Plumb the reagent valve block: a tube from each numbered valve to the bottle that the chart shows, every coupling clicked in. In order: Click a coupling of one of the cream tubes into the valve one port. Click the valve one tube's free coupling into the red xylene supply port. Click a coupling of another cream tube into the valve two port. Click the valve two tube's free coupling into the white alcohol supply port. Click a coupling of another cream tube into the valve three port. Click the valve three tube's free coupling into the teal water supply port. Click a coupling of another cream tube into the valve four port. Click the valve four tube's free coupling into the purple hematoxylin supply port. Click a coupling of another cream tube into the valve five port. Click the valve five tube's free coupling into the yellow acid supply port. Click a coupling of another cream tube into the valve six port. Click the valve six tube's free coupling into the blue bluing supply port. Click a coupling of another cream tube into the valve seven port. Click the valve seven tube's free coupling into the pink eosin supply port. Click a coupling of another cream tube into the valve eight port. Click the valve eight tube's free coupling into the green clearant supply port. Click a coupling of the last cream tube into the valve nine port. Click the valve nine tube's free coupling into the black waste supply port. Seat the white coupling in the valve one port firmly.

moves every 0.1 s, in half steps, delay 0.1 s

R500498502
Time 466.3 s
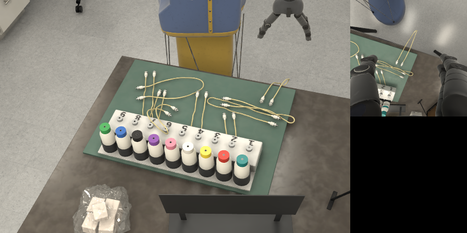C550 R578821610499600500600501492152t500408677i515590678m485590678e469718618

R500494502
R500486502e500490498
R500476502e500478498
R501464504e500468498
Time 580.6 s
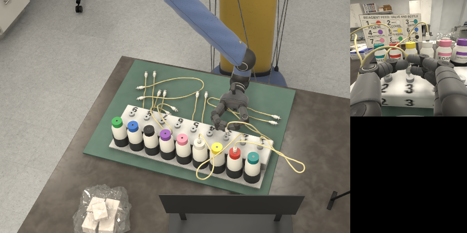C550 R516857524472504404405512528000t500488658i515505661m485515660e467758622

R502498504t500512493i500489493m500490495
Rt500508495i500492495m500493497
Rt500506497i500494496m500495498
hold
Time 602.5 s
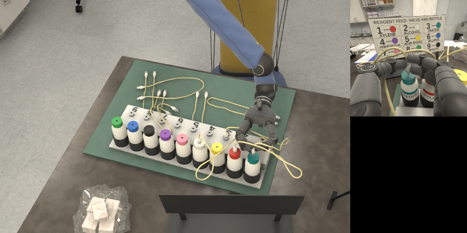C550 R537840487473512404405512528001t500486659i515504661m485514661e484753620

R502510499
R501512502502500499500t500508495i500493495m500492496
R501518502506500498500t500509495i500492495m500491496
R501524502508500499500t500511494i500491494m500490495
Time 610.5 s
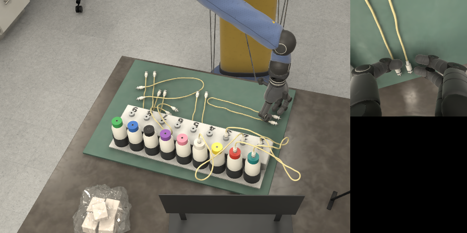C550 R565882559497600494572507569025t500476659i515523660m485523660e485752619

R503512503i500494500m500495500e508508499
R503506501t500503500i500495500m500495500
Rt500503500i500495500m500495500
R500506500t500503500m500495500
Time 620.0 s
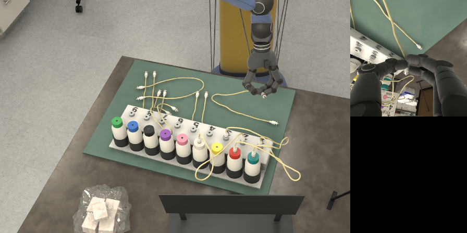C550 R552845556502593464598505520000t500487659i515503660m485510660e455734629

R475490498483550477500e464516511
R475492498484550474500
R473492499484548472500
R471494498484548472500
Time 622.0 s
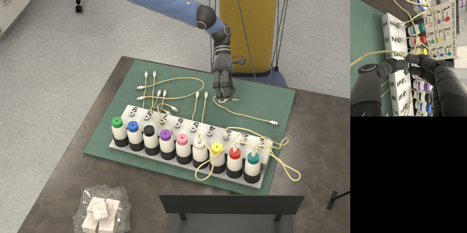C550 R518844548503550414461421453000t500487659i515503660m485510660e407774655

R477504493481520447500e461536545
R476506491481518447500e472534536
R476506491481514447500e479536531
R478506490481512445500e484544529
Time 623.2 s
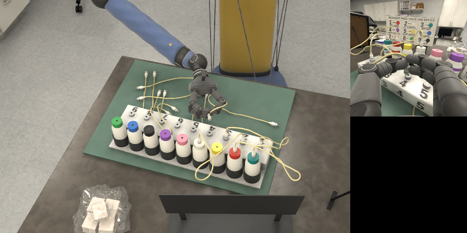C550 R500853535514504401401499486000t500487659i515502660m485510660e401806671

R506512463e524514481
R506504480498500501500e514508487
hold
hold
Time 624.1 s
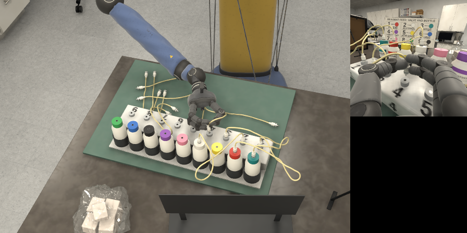C550 R500856528514500401401499486000t500487659i515502660m485510660e404808668

hold
hold
R502496504
hold
R502498506501500502500
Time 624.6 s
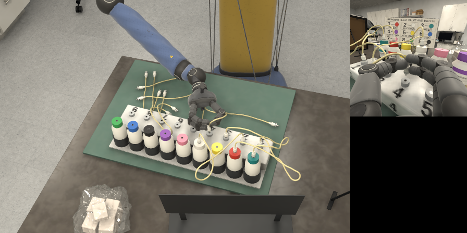C550 R500856528514500401401499486000t500487659i515502660m485510660e404808668

R503500507504500505500
R505500511508500508500
R505500511508500508500
R504502509505500507500
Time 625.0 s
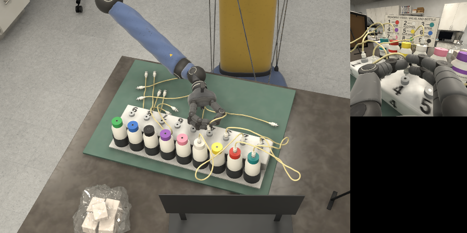C550 R501857529514504401401496486000t500487659i515502660m485510660e403807668

R503504503
R504506498
R504506494
R505508496
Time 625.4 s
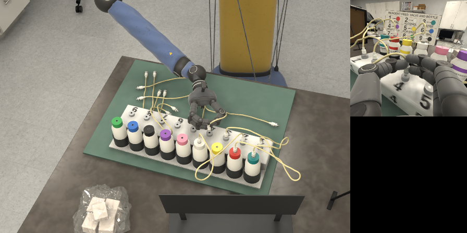C550 R501859529514506401401493485000t500487659i515502660m485510660e403807668

R503510501e505500496
R501514502503500501500
R502520499507500501500
R503526501509500500500
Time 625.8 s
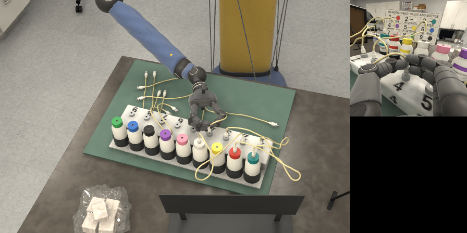C550 R501860529514506401401494485000t500487659i515502660m485510660e403806668

R502528504
R501522502
hold
R502516504
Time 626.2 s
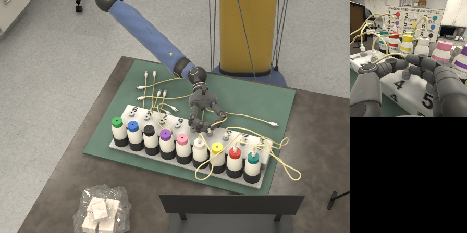C550 R501862529514510401401495485000t500487659i515502660m485511660e403806668

R502506504499500503500
R500502504
R502502504498500501500
R502502504
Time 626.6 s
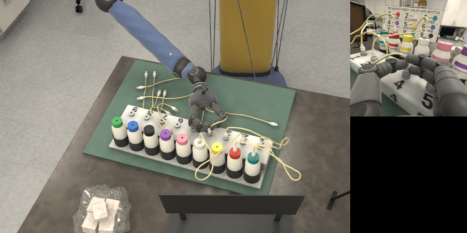C550 R501861529514509401401494485000t500487659i515502660m485510660e403806668

hold
hold
R502500504t500512492i500492494m500490494
Rt500504496i500503497m500498497
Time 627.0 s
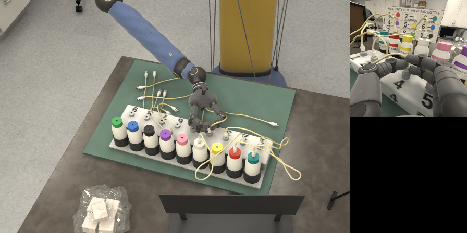C550 R501861529514509401401494485000t500487659i515502660m485510660e403807668

Rt500494499i500515500m500508499
Rt500490500i500518500m500511500
R502500504t500489501i500516501m500511501
Rt500491502i500508501m500506501
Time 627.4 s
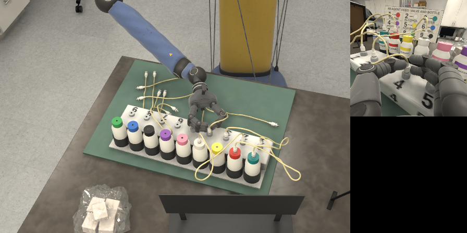C550 R501861529514509401401494485010t500483657i515514659m485516659e403807668

Rt500494501m500502500
hold
hold
R502494504t500500501
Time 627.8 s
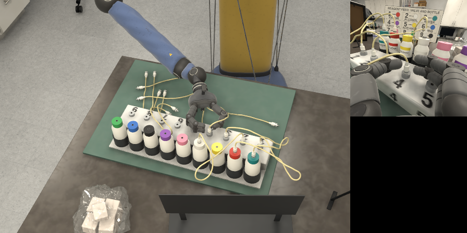C550 R501862529514509401401494485025t500474659i515522660m485522660e403807668

Rt500501500e499494498
Rt500502500
hold
Rt500502499
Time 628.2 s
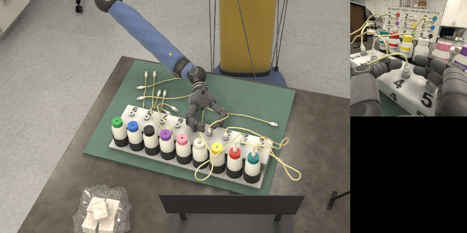C550 R501861529514509401401494485025t500474659i515522660m485522660e403806668

R503496512t500499499i500502500m500502500
R500494530
R499490548e481498521
R506484563e479496522
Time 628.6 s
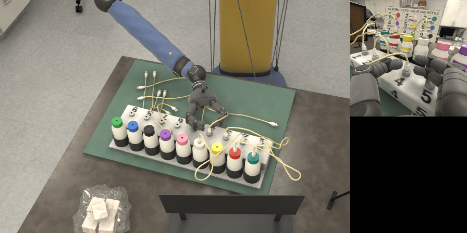C550 R501861532514509401401494485025t500475658i515523660m485523660e401806670

R519478568501500513500e481490517
R539472570504498533500e485478506
R550470559508494553500e493460490
R552476540512490569500t500500501e499440477
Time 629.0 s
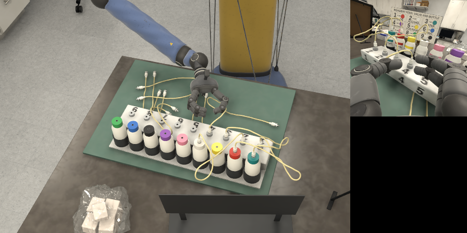C550 R504857546514512402403483484027t500474658i515524660m485524660e398803673

R552478523516488572500e505432467
R546482515516486567500t500501500e506428469
R542484512516484563500e509432470
R539486509518482556500e507444477
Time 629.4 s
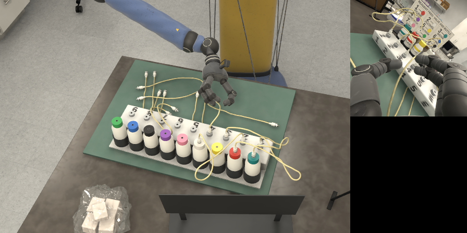C550 R515853553512530405429435471027t500475659i515524660m485524660e400786664

R536488508517482549500e514456477
R534488507516482547500e521466473
R537490506518480547500e531476467
R540492502518478547500e540474456
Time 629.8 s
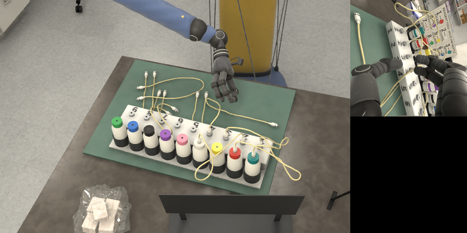C550 R522852554510542410459419458026t500475658i515524660m485524660e403779659

R542492501519476548500e555466446
R550490500521468554500e569450437
R557490501524462559500e585434430
R561492500525458561500e593428429
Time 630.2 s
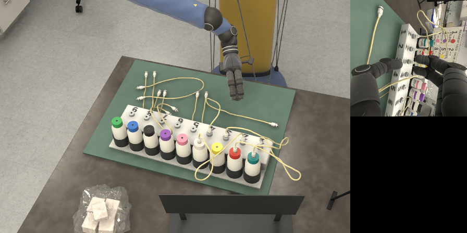C550 R531851555510556418501417444026t500475658i515524660m485524660e414771649

R560494498526454561500e596426439
R559494496527450556500e592432445
R557496495526448554500e585440459
R554498494526444550500e581446465
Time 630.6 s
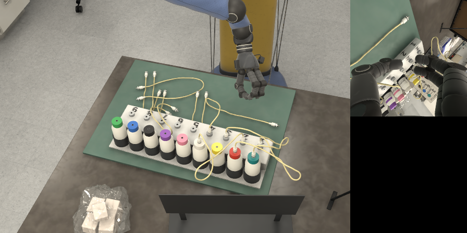C550 R544850554507574434562444444026t500475658i515524660m485524660e438752633

R551498493524442546500
R550500494525440542500
R547502493526436539500
R543504492524434535500e576468478
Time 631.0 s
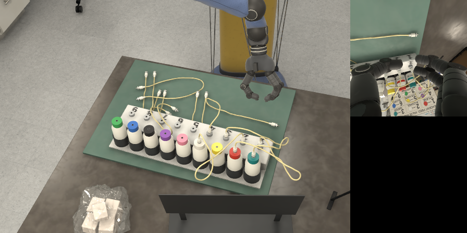C550 R553851553505586449592476469026t500475658i515524660m485524660e451744629

R538506492525432533500
R534504492525430528500
R529508492524430525500
R525510491524430520500e572488486
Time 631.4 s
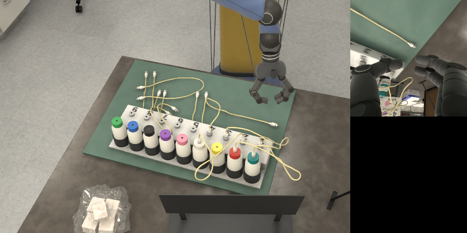C550 R562853551504596472597504525026t500475658i515524660m485524660e471737624

R521512493523428518500e580486487
R517514495522428515500
R514518496520434511500
R509522496518442507500
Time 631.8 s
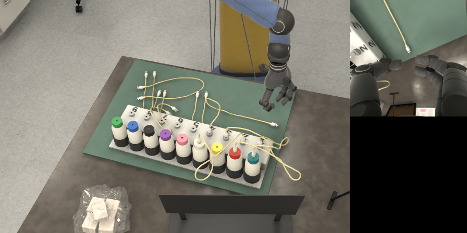C550 R566857549502600491569506572026t500475658i515524660m485524660e486734622

R507528497513452505500
R504534498508468503500
R500532500503484501500
R499518503
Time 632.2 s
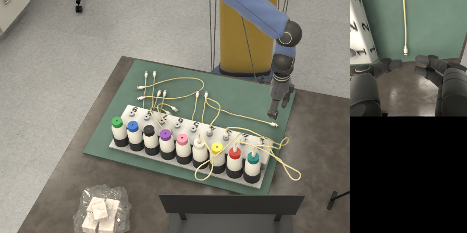C550 R567863549500600500544500590026t500475658i515524660m485524660e494737621

hold
hold
hold
R494510502498498501500
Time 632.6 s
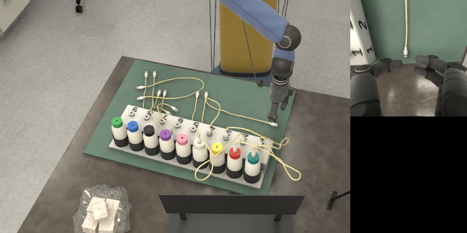C550 R566866549500600500542500591026t500475658i515524660m485524660e494738620

R483524501
R477534501500496500500
R479540502500494500500e497522497
R488540503e505526496
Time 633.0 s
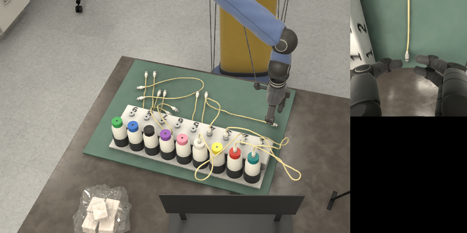C550 R563870548500600500540500592026t500475658i515524660m485524660e491741620

R497534503
R500530504
R502528504
R501522502
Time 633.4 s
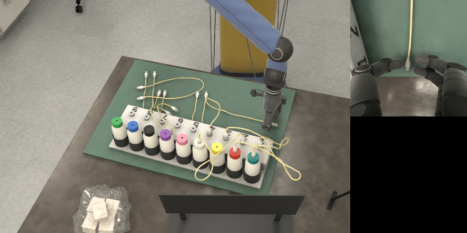C550 R561880549500600500539500592026t500475658i515524660m485524660e491746619

R503516501t500504500i500496500m500496500
R503510501t500505500i500495500m500495500
R503508501i500495500m500495500
R501504502t500503500i500495500m500495500
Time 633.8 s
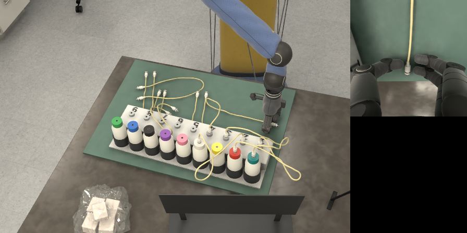C550 R561884549500600500539500592020t500478658i515521660m485521660e492748619

Rt500503500i500495500m500495500
Ri500495500m500495500
Rt500503500i500495500m500495500
Rt500503500i500495500m500495500
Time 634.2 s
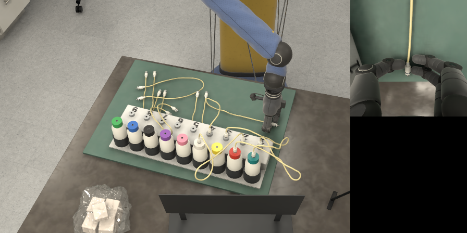C550 R561884549500600500539500592012t500481658i515516660m485516660e492749619

Rt500504500i500495500m500495500
R502502504t500499500i500495500m500501500
R502500504i500495500m500501500
Ri500495500
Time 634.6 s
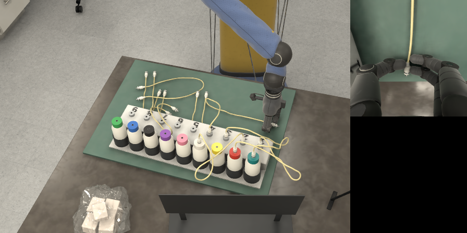C550 R561884549500600500539500592007t500483659i515511660m485513660e492749619

Ri500495500
Ri500495500
Ri500495500
Rt500502500i500499500m500499500
